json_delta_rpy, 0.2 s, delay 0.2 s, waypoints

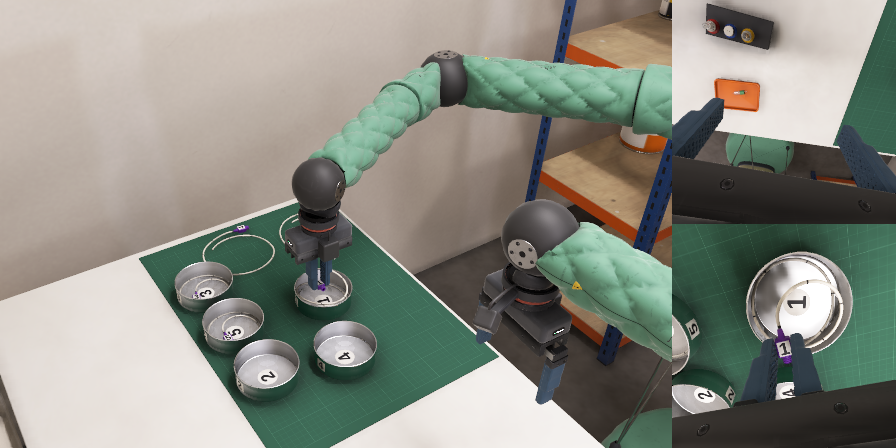R 836 -442 79, 0 0 -100, -100 -2 0, 14. L 776 -14 235, 0 0 -100, 0 -100 0, 110. Camera 1314 444 953, -40 -70 -60, -87 49 1

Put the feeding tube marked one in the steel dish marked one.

{"right": {"position": {"x": -3.3, "y": -5.0, "z": -51.9}, "rotation": {"roll": -0.2, "pitch": 0.0, "yaw": 0.0}, "grip": 0.09}, "left": {"position": {"x": -0.1, "y": -0.5, "z": 0.2}, "rotation": {"roll": -0.1, "pitch": -0.1, "yaw": 0.0}}}
